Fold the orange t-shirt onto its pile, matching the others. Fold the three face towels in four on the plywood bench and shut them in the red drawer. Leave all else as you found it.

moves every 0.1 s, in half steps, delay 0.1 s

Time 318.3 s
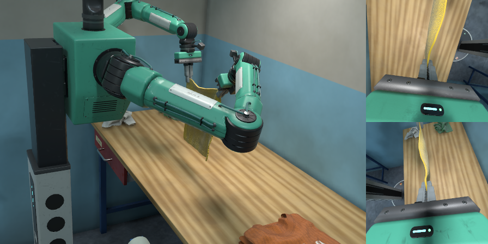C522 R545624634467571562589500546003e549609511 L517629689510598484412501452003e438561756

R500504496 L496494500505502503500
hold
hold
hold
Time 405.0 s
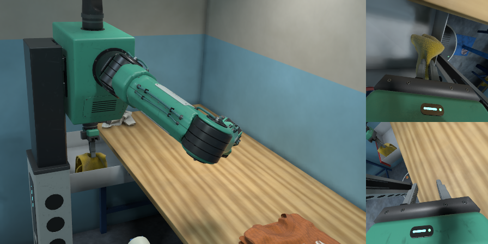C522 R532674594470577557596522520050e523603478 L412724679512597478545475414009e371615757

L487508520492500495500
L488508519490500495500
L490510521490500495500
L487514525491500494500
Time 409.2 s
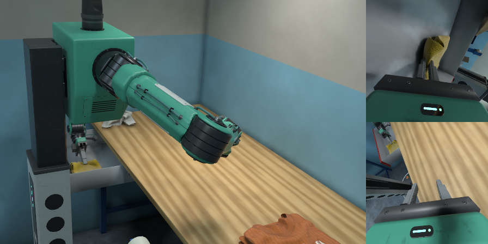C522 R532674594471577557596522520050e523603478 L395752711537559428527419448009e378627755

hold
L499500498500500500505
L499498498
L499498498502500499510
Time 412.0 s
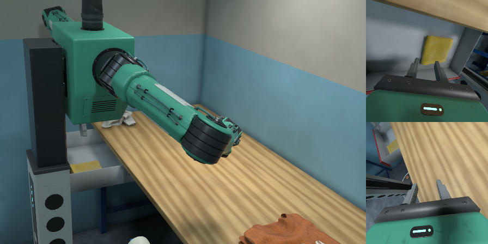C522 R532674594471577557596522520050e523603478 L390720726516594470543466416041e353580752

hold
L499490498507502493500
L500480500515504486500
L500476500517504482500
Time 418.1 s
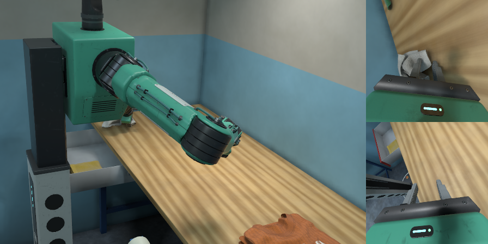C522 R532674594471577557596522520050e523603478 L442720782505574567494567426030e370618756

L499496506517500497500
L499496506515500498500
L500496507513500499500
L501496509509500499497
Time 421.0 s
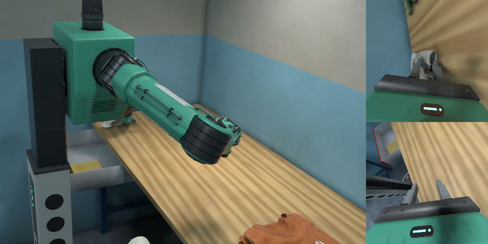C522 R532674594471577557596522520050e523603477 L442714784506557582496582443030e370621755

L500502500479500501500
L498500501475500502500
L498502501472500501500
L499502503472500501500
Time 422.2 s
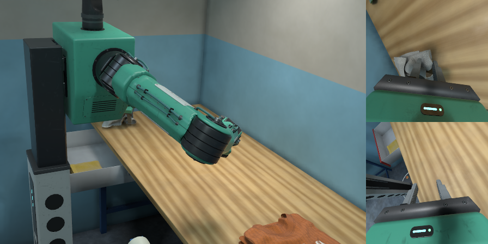C522 R532674594471577557596522520050e523603477 L442717785503592540493540409030e368609757

L500508500475500502500
L500510500473500503503
L499508498475500502500
L499504498486500500497
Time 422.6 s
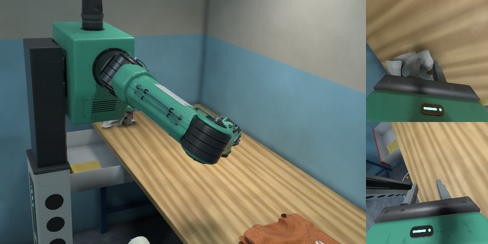C522 R532674594471577557596522520050e523603477 L442719785501598522492522403033e369609758

hold
hold
L498498497500500500500
hold
L499498498
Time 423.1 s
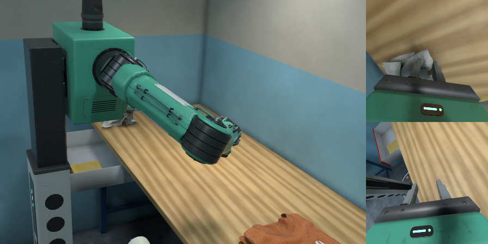C522 R532674594471577557596522520050e523603477 L442720785502598518492518402030e369609758

hold
L499498498500500500503
L499500498
L499504498500500500497
L499508498500500500493
hold
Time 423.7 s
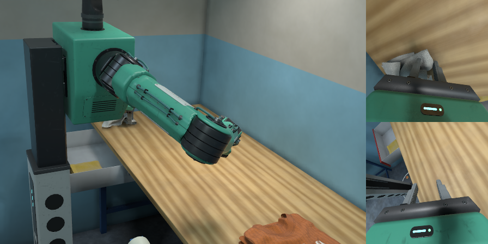C522 R532674594471577557596522520050e523603477 L442720785502598518492518402030e369609758

L498502501500500500496
L499498503
L499498503500500500496
L499498503
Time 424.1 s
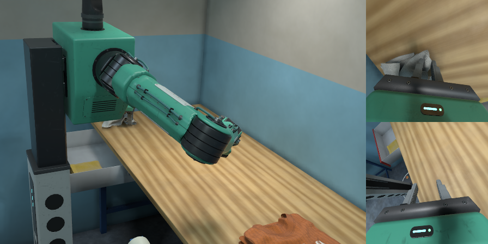C522 R532674594471577557596522520050e523603477 L442721785501598517492518402022e370610758

L499500503500500500496
L499500506
L499498506500500500496
L499498506
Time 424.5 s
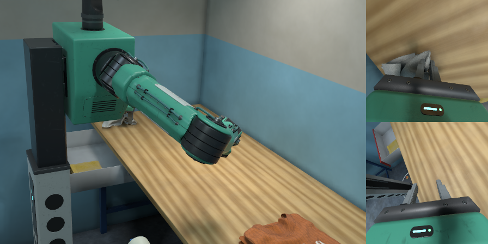C522 R532674594471577557596522520050e523603477 L442721786501598517492517402014e370610758

L499500503500500500497
L499500503
L499500503
hold
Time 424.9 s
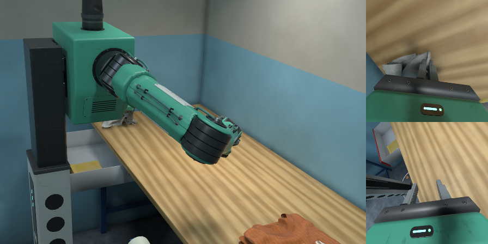C522 R532674594471577557596522520050e523603477 L442721787501598517492517402006e370611758

hold
hold
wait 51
L499482498
L502464496497500499500
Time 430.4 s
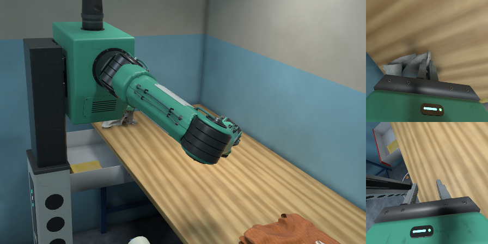C522 R532674594471577557596522520050e523603477 L442721788501599517492517402006e370611758

L503456493496500500500
L503458493496500500500
L503458493496500500500
L502456496494500499500
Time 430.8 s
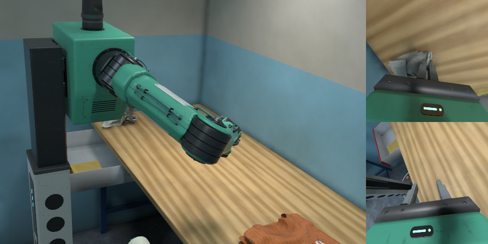C522 R532674594471577557596522520050e523603477 L443713787501599515492515401006e368606758

L503456493494500499500
L501458494496500500500
L503458493496500500500
L505456492496502500500
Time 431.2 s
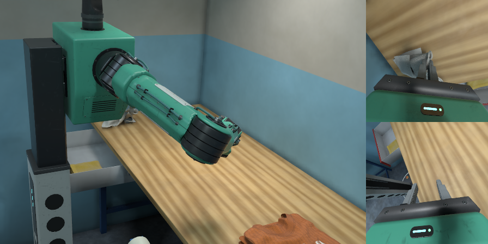C522 R532674594471577557596522520050e523603477 L444704786501599511492511401006e366602758

L510446482492508498500
L515434472489514498500
L517428468488516496500
L519428467488516496500
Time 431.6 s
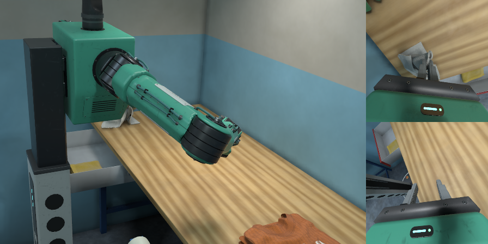C522 R532674594471577557596522520050e523603477 L446692782503600505486505401006e364597758

L520428468488518496500
L520430468488518496500
L522430467487518494500
L519430467486516497500
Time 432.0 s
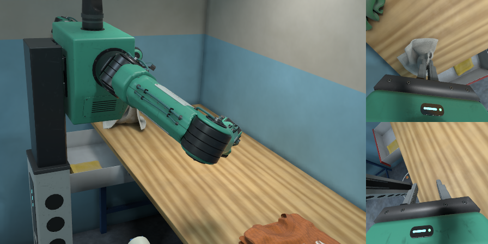C522 R532674594471577557596522520050e523603477 L451677775506600495473497404006e362592757

L519428467486516497500
L519430467487518494500
L524436459489518490500
L527444450491518489500
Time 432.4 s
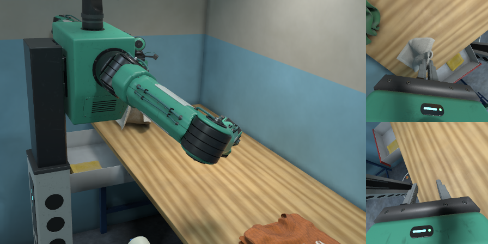C522 R532674594471577557596522520050e523603477 L456662768509598485461489409006e362590757

L530448446490518488500
L531450445487518487500
L531450445487518487500
L530448446490520488500
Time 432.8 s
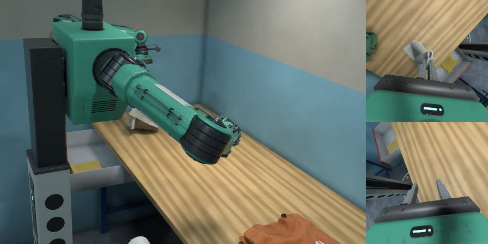C522 R532674594471577557596522520050e523603477 L463651757515596475448487416006e362591757

L530448446490520488500
L530448446489518486500
L529448444489518486500
L529448444489518486500e525512510
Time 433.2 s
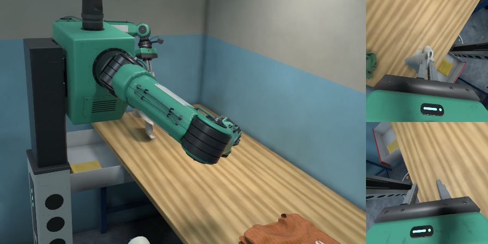C522 R532674594471577557596522520050e523603477 L470640746520592466436486425006e365593758

L531448445490518488500e534514512
L531450445490518488500
L531464437491514489500
L533476432494510490500
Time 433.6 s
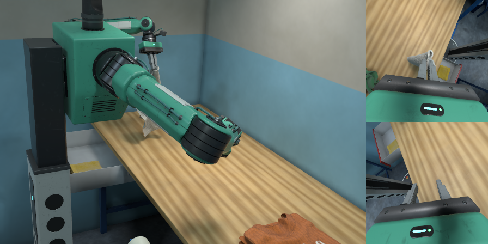C522 R532674594471577557596522520050e523603477 L477630734523587456425487435006e371596760

L533482429496508490500
L535482428496508490500
L535482428494508490500
L535482428494510490500
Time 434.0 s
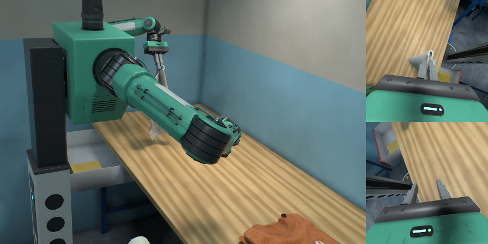C522 R532674594471577557596522520050e523603477 L484626719526584452420491440006e380602763

L535482428496510490500
L532482428496508490500
L532482428495508492500
L533480429495508492500e571520500
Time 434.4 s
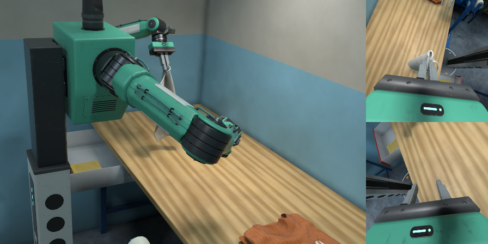C522 R532674594471577557596522520050e523603477 L492623703528580448416494446006e393608764

L535482428496508490500e568520499
L533482429495508489500e574516493
Re505498504 L533482429494508490500
L532482435495508492500
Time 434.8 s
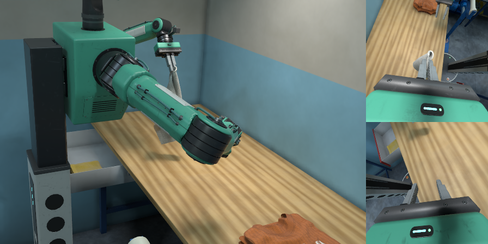C522 R532675594470577557596522520050e523603477 L500619688530577443413498451006e408612763

L518488458
hold
L494498499499500498500
hold
